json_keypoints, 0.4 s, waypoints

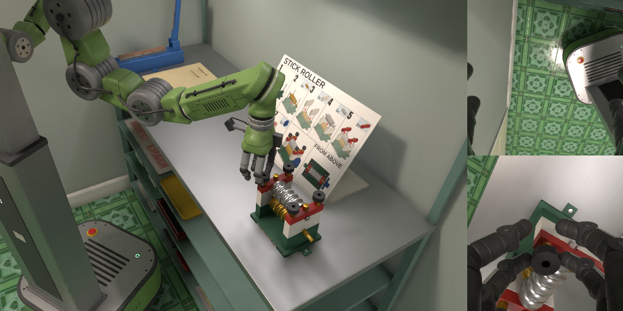R 132 -649 160, 0 -1 -100, 100 5 0, 20, tips 19 -18 147, 18 17 146, -18 21 148, -18 -21 148. L 418 256 161, 0 0 -100, -38 -92 0, 126, tips 18 74 147, 18 -74 147, -18 -74 147, -18 74 147. Base. Camera -535 -936 809, 68 36 -63, 48 -88 2
{"right": {"points": [131.4, -648.5, 279.7, 111.7, -650.3, 159.7, 151.4, -648.1, 159.7], "thumb": [18.6, -18.3, 146.8], "index": [18.4, 17.4, 146.3], "middle": [-18.4, 21.1, 147.7], "ring": [-18.4, -20.5, 147.6]}, "left": {"points": [418.0, 256.3, 281.2, 389.9, 189.0, 161.1, 445.8, 323.9, 161.2], "thumb": [18.4, 74.0, 146.6], "index": [18.4, -74.1, 146.5], "middle": [-18.4, -74.1, 146.5], "ring": [-18.4, 74.1, 146.5]}, "base": [0.0, 0.0, 0.000]}

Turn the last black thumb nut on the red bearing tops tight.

{"right": {"points": [146.3, -656.8, 279.8, 134.5, -640.7, 159.8, 158.5, -672.5, 159.8], "thumb": [18.6, -18.2, 146.1], "index": [18.4, 17.7, 146.4], "middle": [-18.4, 12.1, 144.7], "ring": [-18.4, -12.5, 144.6]}, "left": {"points": [418.2, 256.1, 281.2, 390.1, 188.7, 161.2, 446.0, 323.7, 161.2]}, "base": [0.1, 0.0, 0.000]}
